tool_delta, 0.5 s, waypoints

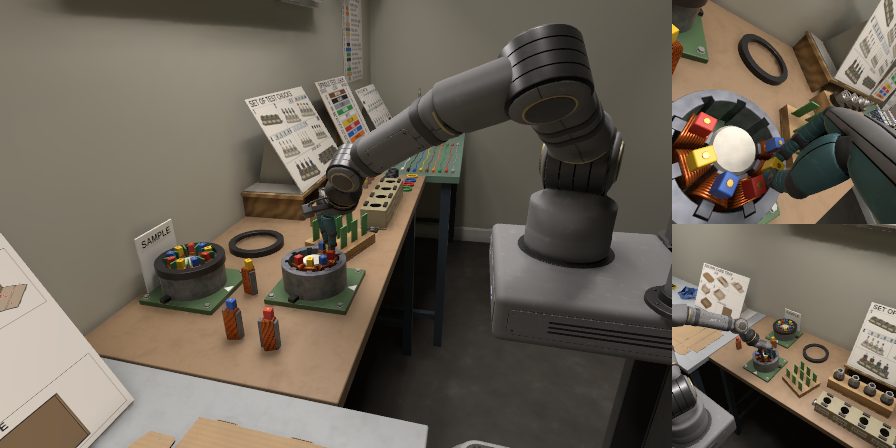R -30 365 769, 3 100 2, -34 -1 94, 2, tips 13 27 105, 14 47 106, 6 38 53. Base. Camera 1274, -2 38 92, 100 5 0

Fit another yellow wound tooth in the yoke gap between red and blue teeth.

R500500503500500500498t501511497i502488496m500500500 B500500500
